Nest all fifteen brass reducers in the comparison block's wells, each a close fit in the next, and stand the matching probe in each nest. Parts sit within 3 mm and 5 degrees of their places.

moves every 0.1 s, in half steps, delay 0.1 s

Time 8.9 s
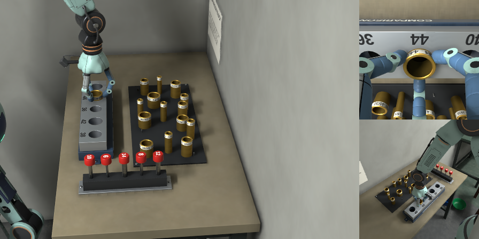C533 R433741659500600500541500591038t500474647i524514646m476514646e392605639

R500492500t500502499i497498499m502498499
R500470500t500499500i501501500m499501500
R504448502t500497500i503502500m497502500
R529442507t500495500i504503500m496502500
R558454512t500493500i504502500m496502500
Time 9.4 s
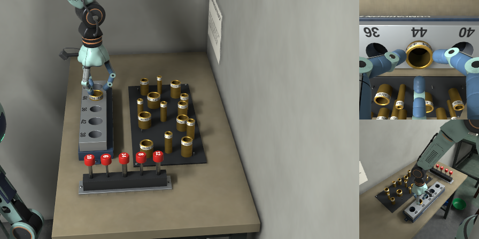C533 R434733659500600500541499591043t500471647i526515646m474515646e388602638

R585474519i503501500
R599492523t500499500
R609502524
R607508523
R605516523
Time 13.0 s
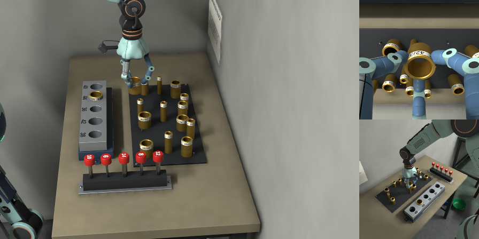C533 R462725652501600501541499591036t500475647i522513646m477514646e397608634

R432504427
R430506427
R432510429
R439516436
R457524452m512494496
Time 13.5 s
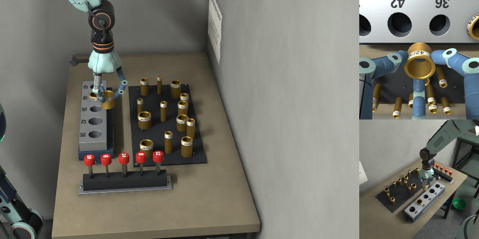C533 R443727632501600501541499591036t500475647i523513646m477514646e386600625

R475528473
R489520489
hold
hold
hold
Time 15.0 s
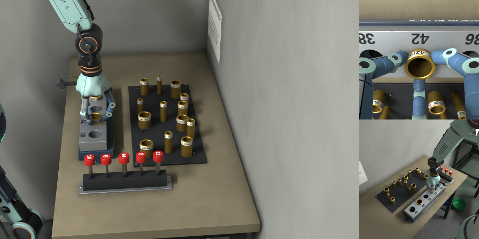C533 R437741624500600499541501591036t500476647i523513646m477514647e392604623

hold
Rt500507497i492496497m509496496
R500492500t500502499i497499499m503499499
R500470500500494500500t500499500i501500500m499500500
R502446502500488500500t500497500i503501500m497501500
R513434505500478500500t500495500i504502500m496502500
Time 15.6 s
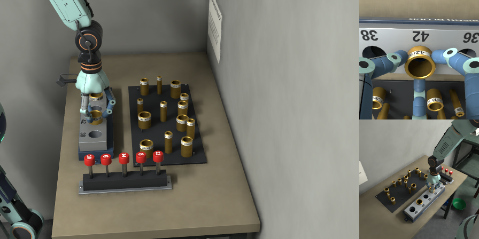C533 R437737624500600499538500592039t500474647i524514646m476515647e390603623

R523436510500468500500t500492500i505503500m495503500
R538450516500464500500t500494500m497502500
R548468519500464502500t500498500i501501500m499500500
R553486522500464502500
R555500522500464500500
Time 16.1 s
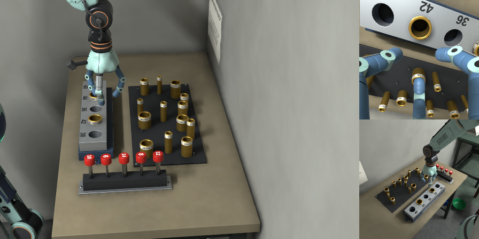C533 R446723628500600499509501600050t500467647i529517646m471517647e384599624

R555508522502464500500
R555514522502464500500
R555518522500464498500
R555522522500464498500
R555526524502464500500
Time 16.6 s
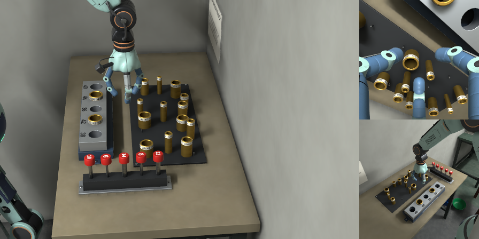C533 R461726634500600500474500597049t500468647i528516646m471517647e395606627

R555530522502466500500
R544538517500472498500
R530540513500478498500
R515526508
hold
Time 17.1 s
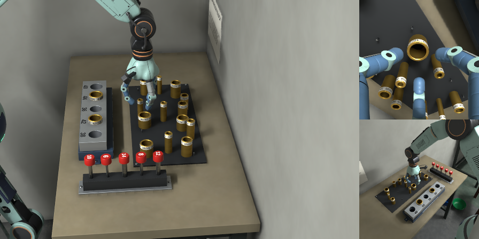C533 R472735639499600500450500586049t500468647i528516646m471516647e406616630

hold
hold
R500524500500498500500
R500546500
R502552500500500500500
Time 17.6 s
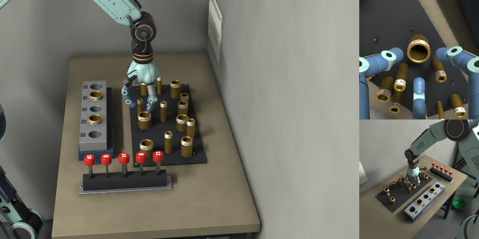C533 R472739639500600500449500586049t500468647i528516646m471516647e408618630

R500544500t500505500i496498500m505497500
R500530500
R498514500t500505500i496498500m505497500
R500504500t500505500i496498500m505497500
Rt500505500i496498500m505497500
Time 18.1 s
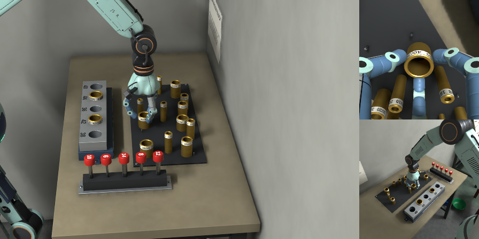C533 R473748639500600500449500586039t500473647i524514646m476514647e412623630

Rt500500499i496497500m501499499
Rt500503499i497498499m504497498
Rt500507497i494496497m508495496
Rt500508498i493496497m510495497
R500496500m509495497
R500472500
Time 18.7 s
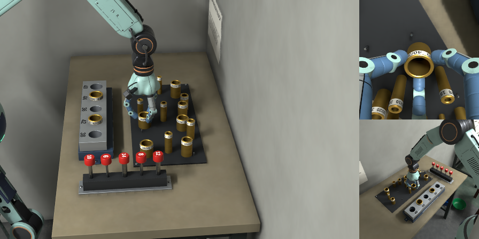C533 R473748639500600500449500586035t500474647i522513646m478513647e412624630

R498442500500502500500
R493418507500514500500t500508497i492495497m510494496
R484412516500526500500t500507497i493495497m509494496
R469420530500532500500t500508497i492495497m510494496
R456440541500532500500t500509497i490494496m511493495
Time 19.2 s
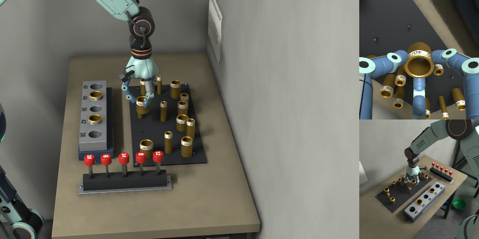C533 R471732641500600500458500591035t500475647i522513646m478513647e404614630

R447460548500534500500m512493495
R443474550500534502500
R443484550500534502500
R443492550500534502500
R443498550502534500500
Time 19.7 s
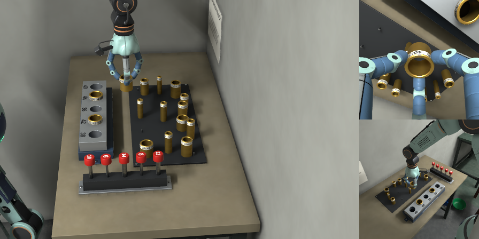C533 R457722653501600500489500599035t500475647i522513646m478513647e392604634

R443500552502536500500
R441504553500534502500
R439510553500534502500
R440520555502534500500
R443530552502532500500
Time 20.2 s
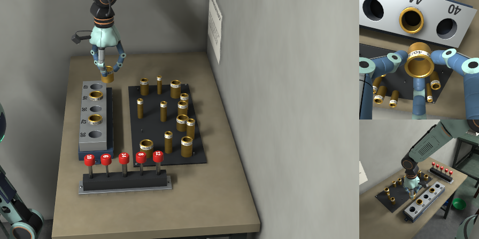C533 R441723668501600500522500598035t500475647i522513646m478513647e384600639

R458542537500526502500
R476544521500518502500
R491528507
R498508502502502500500
hold
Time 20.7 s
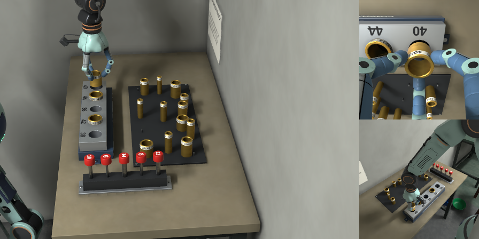C533 R431732677500600500541500591035t500475647i522513646m478513647e386602645

hold
R500504498
R500510498
R500512500
R500512500
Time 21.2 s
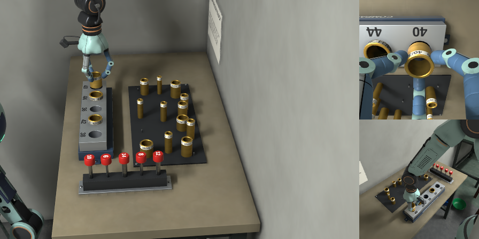C533 R431734676500600500541499591035t500475647i522513646m478513647e387603645

R500520500
R500528500
R500528500
R500520500
R498510500
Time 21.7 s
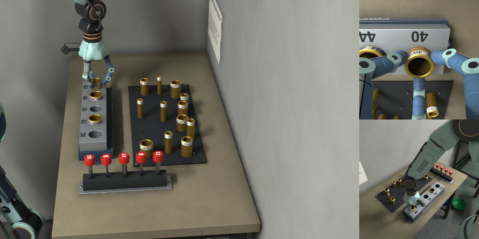C533 R431740677500600500541499591035t500475647i522513646m478513647e391606647

hold
hold
R500500500t500507498i492495497m508494497
R500494500t500502499i497498499m503498499
R500474500t500499500i501501500m499501500
R502452496t500497500i503502500m498502500
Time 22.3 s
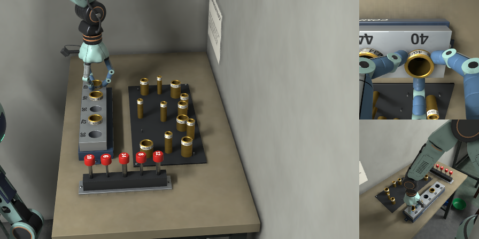C533 R431741677500600500541499591035t500475647i522513646m478513647e391606648

R512448477500504500500t500495500i504502500m496503500
R525460455500508500500t500494500i505502500m495503500
R541472435500510500500
R550482420500512500500t500499500i501500500m499500500
R553492414498514500500
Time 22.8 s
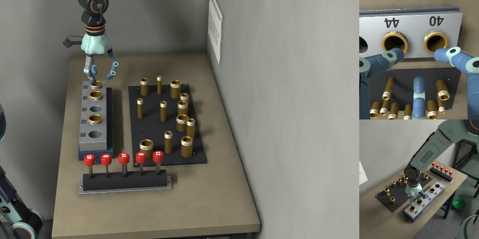C533 R436729668501600501546499589047t500468647i527516647m473516647e386601640

R553496412498514500500
R553500412498516500500
R553502412498516500500
R553502412500516500500
R553504412500516500500
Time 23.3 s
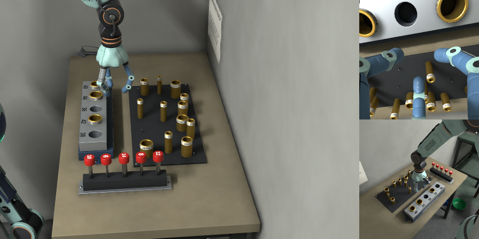C533 R451728643500600501558499582047t500468647i527516646m473516647e391604630

R553506412498516498500
R551506412498516498500
R553508412498514500500
R553510414498514500500
R551514416498514498500
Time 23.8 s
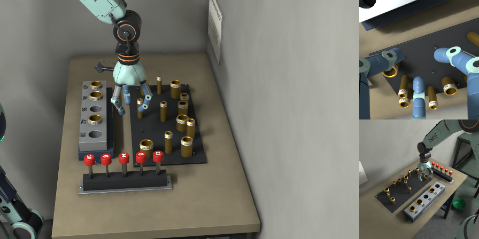C533 R465730619500600501569500572047t500468647i527516646m473516647e400610620

R548518420498512498500
R534524442500508500500
R520528466500506500500
R508518485
R502506498498500498500
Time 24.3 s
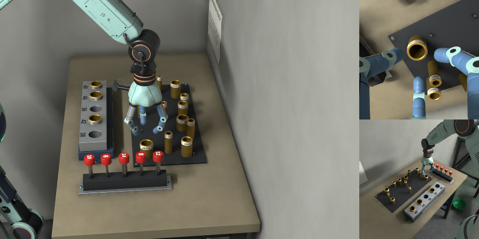C533 R476735601499600501576500565047t500468647i527516646m473516647e408620612

hold
R500500500
R500504500
R500522500
R500542500
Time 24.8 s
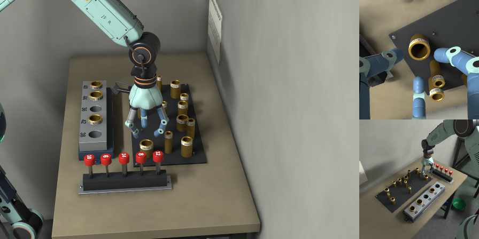C533 R476736601500600500576500565047t500468647i527516646m473516647e408620612

R500550500
R500546500t500506500i496498500m505497500
R500530500
R500514500t500506499i496498500m505497499
Rt500506499i496498500m505497499
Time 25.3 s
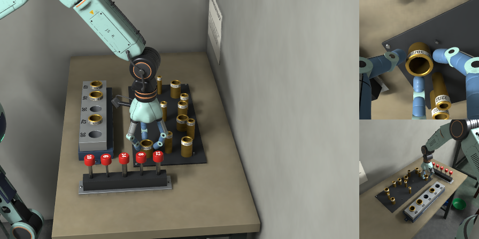C533 R476747601500600500576500565039t500473647i525514647m476514647e413626611

Rt500505500i496498500m505497500
Rt500499500i496497500m501500500
Rt500502498i496498498m504498498
Rt500506497i493495496m508495496
hold
R500496500
R500476500
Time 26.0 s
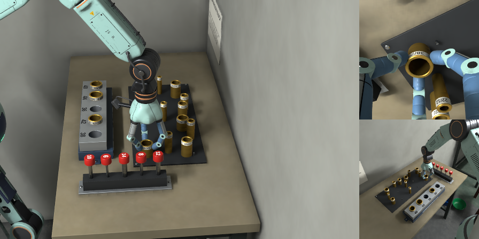C533 R476748601500600500576500565032t500476646i522512646m479512646e413626611

R496454500500496500500t500506498i493497498
R474442505500488500500
R451440507500482500500
R431450512500476500500t500507498i492495497m509494496
R419462513500472500500t500508497i490494495m510494495
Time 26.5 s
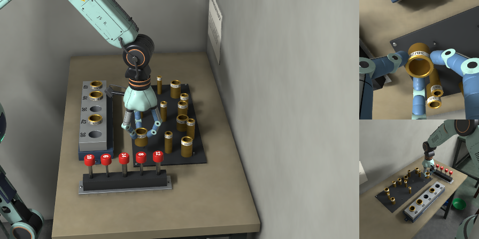C533 R470736602501600500570500571032t500476646i521513646m479512646e405617613

R411470514500470502500m511493495
R409478514500470502500
R413486513500472502500
R421496513500476502500i491494496
R445510510500484502500
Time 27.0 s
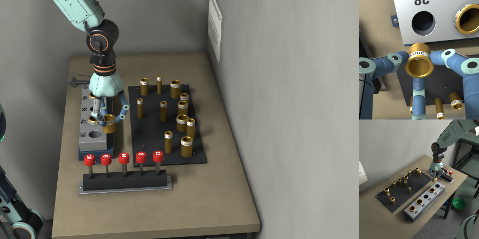C533 R447729605501600500549500587032t500476646i521512646m479512646e389603615

R470520505500492502500
R488516501
hold
hold
hold
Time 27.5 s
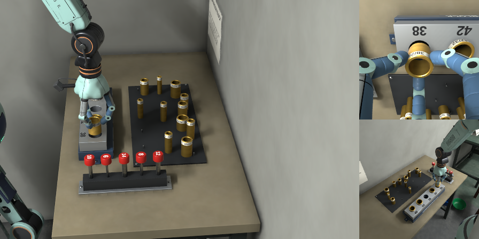C533 R439732607500600500542500591032t500476646i521512646m480511646e386601616

R500504500
R500510502498500500500
R500512502
R500512500498500500500
R500520498
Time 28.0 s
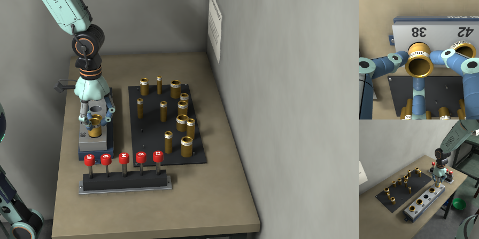C533 R439734607500600499542501591032t500476646i521512646m480511646e388602616

R500528500
R500526500
R500520500
R500510500
hold
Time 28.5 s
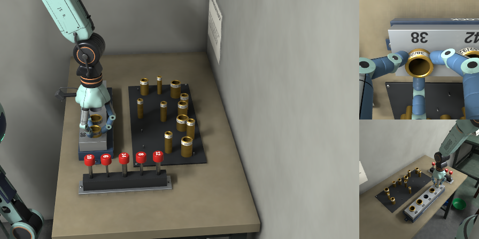C533 R439741607500600498542502591032t500476646i521512646m480511646e392605615

hold
Rt500507498i493496498m508495497
R500494500t500502499i498499499m503498499
R500470500t500499500i501500500m499501500
R504448504t500497500i503501500m497501500
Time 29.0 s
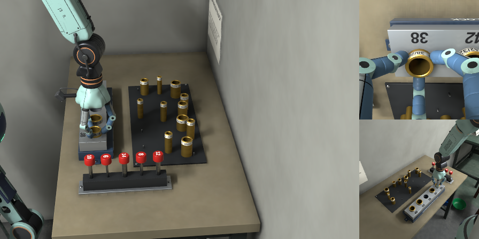C533 R439740607500600498542502591033t500475646i522513646m479512647e392605615

R526448513t500495500i504502500m496502500
R553458524500502500500t500494500i504503500m495503500
R578474534t500496500
R591486540502504500500t500499500i501501500m498501500
R595496544502504500500
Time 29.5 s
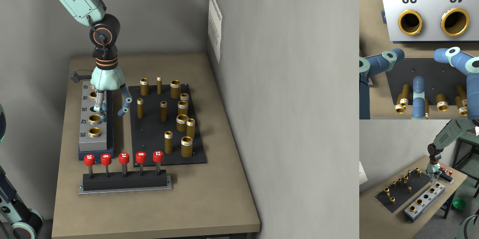C533 R452729613500600498543502590045t500469646i527515646m474515647e390603618

R597500546502504500500
R597504544502504500500
R597506544502504498500
R597508544
R595510542500504498500
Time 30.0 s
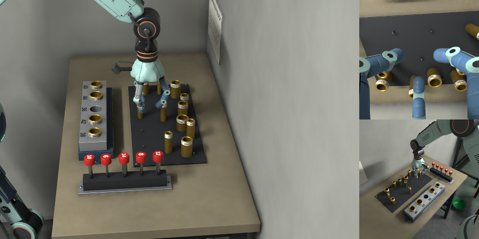C533 R479729625499600500546500589045t500469646i527515646m473515647e406616623

R595514544
R589520541502504498500
R566528531
R540532518
R519520506
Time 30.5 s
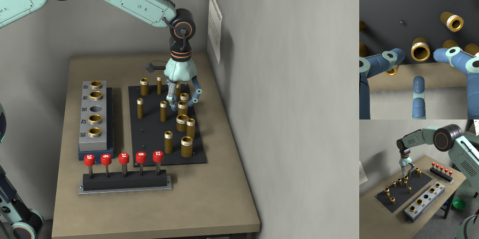C533 R500734635499600500549500587045t500469646i527515646m473515647e420636629

R506506501
R500500500
hold
R500504500
R500522500
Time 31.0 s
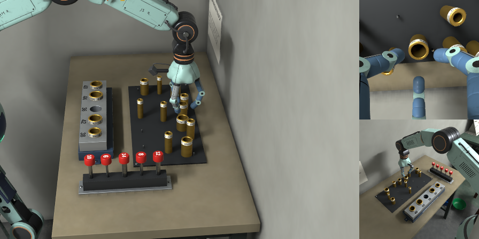C533 R502736636500600500549500587045t500469646i527515646m473515647e422639629

R500542498
R498550498
R500544500t500505500i496498500m504498500
R500530500
R500516500t500505500i496498500m504498500
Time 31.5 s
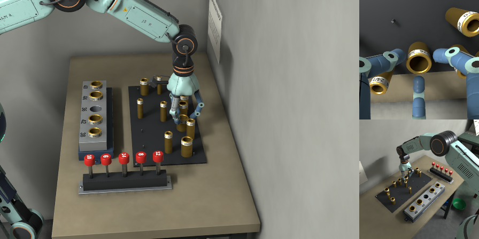C533 R502746636500600500549500587041t500472646i525514646m475514647e424644629

Rt500505500i496498500m504498500
Rt500505500i496498500m504498500
Rt500499500i496498500m504498500
Rt500502499i499499499m502499499
Rt500505498i495497498m506496497
Rt500509497i491495496m510494495
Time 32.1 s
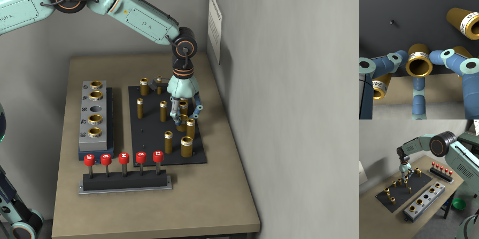C533 R502748636500600500549499587032t500476647i521512647m479512647e425645629

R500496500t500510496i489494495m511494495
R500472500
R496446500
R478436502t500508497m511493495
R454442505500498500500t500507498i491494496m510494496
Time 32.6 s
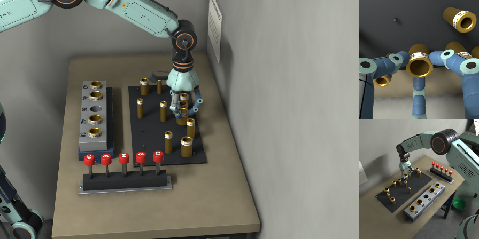C533 R501740636501600500549499587030t500478646i520512646m480512646e423641629

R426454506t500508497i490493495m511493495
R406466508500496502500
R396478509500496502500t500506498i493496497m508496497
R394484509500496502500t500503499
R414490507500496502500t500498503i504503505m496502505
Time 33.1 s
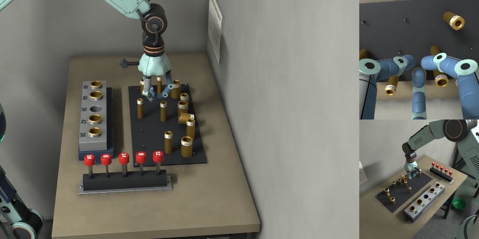C533 R478730638501600500546499589008t500486643i510506642m490505642e409619629

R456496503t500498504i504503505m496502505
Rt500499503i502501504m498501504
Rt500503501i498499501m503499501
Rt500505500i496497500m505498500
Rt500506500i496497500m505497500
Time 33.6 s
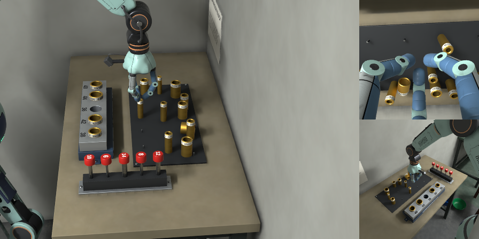C533 R470730638500600501545499589012t500486647i513508647m489507647e402613629

Rt500506500i496497500m505497500
Rt500501500i500501500m500499500
R510500517t500484500i512507500m486508500
R522500540t500479500i516510500m482510500
R535502563500498500500m485509500
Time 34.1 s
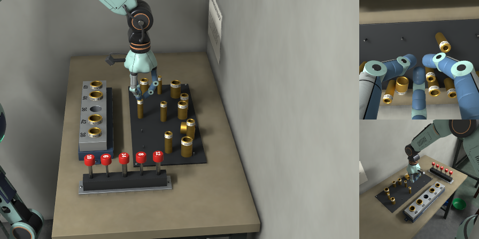C533 R471729641500600501545499589018t500482647i515509647m486508647e403613630

R545502580
R550502587500498500500
R550500589
R550502587500496498500i501500500
R550504587
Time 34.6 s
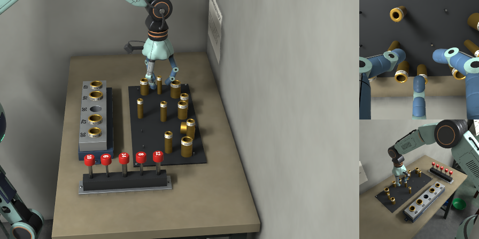C533 R484729663500600500543500590042t500471647i525515647m475515647e411623640

R550510587502498500500
R547514585502498500500
R537522566
R522530540
R510524519
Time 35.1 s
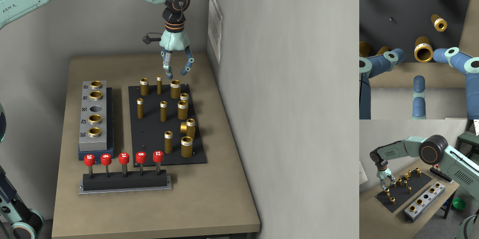C533 R495734684499600500542500591043t500471647i526515647m475515647e419641652

R505510506
hold
hold
R500518498
R500534498500498500500
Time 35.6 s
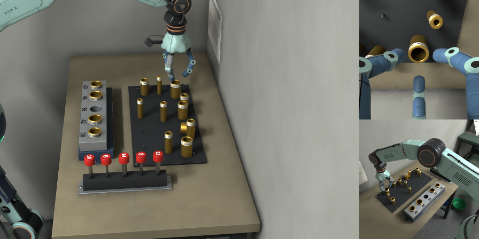C533 R496736686500600501542499591043t500471647i526515647m475515647e420645654

R500538498
R500532500t500506500i495497500m505497500
R500522500
R500512500t500506500i495497500m505497500
Rt500506500i495497500m505497500
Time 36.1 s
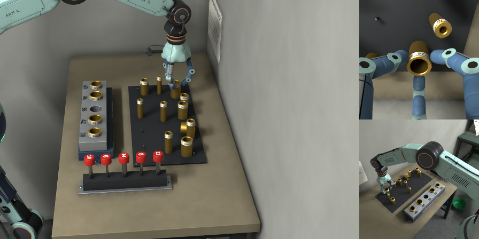C533 R496744685500600501541500591034t500476647i522513647m479512647e422649654

Rt500501500i495497500m505497500
Rt500504498i496497498m505497498
Rt500507496i492495495m509495495
Rt500511495i488493493m512493493
Rt500510496i489494495
R500494500
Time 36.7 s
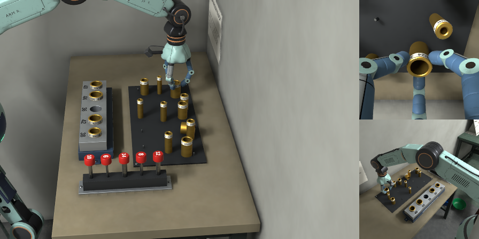C533 R496745685500600501541500591029t500478646i520511646m481511647e422649654

R500470500i489494495
R496444498m511494495
R477434490
R454438481
R431450471
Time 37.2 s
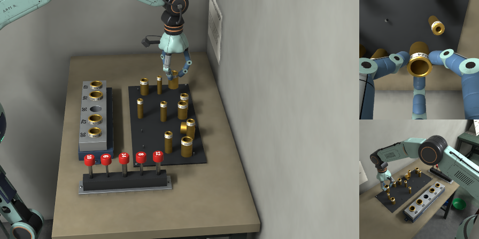C533 R493734684500600501541499591029t500478646i520511646m481511646e419641653

R412462463
R403472460
R401478458
R401482458
R401484458
